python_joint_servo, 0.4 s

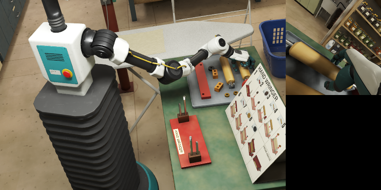R joints 19 44 56 0 -56 63, 429 -720 52, 5 -17 -98, 32 -93 17, 59, tips 15 10 125, 24 83 126, 6 83 125, -10 40 66, -22 39 59. Torso joints 445. Base. Camera -1130 -818 1291, 68 30 -66, 29 -95 -14
arm.servo_j([0.340, 0.767, 0.978, -0.004, -0.985, 1.105])
arm.gripper.move(0.059)
arm.move_thumb(0.015, 0.010, 0.125)
arm.move_index(0.024, 0.083, 0.126)
arm.move_middle(0.006, 0.083, 0.125)
arm.move_ring(-0.010, 0.040, 0.066)
arm.move_little(-0.022, 0.039, 0.059)
torso.move(0.445)
base.move(0.000, 0.000, 0.000)

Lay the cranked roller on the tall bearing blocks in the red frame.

arm.servo_j([0.347, 0.763, 0.960, -0.012, -0.970, 1.106])
arm.move_thumb(0.015, 0.009, 0.125)
arm.move_index(0.024, 0.084, 0.125)
